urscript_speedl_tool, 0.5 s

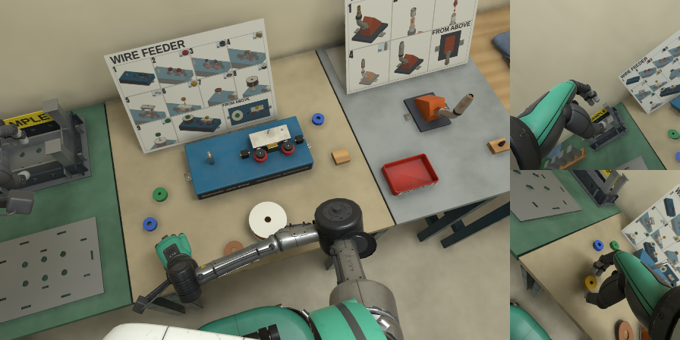R -231 951 183, 0 100 1, -56 -1 83, 39, tips 15 20 124, 23 74 126, 6 74 125, -10 40 66, -22 39 59. L -408 542 274, -7 93 37, 18 37 -91, 43, tips 15 -18 124, 24 -76 126, 6 -76 126, -10 -40 66, -22 -39 60. Camera 986, -3 91 41, 100 3 0

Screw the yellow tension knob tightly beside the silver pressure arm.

speedl(in_tool([0.000, 0.001, 0.023, 0.00, 0.00, 0.00]), a=5) # right
rq_move(147) # right
set_thumb([0.000, 0.000, 0.000]) # right
set_index([0.000, 0.000, 0.000]) # right
set_middle([0.000, 0.000, 0.000]) # right
set_ring([0.000, 0.000, 0.000]) # right
set_little([0.000, 0.000, 0.000]) # right
speedl(in_tool([0.000, 0.000, 0.000, 0.00, 0.00, 0.00]), a=5) # left
rq_move(139) # left
set_thumb([0.000, 0.000, 0.000]) # left
set_index([0.000, 0.000, 0.000]) # left
set_middle([0.000, 0.000, 0.000]) # left
set_ring([0.000, 0.000, 0.000]) # left
set_little([0.000, 0.000, 0.000]) # left
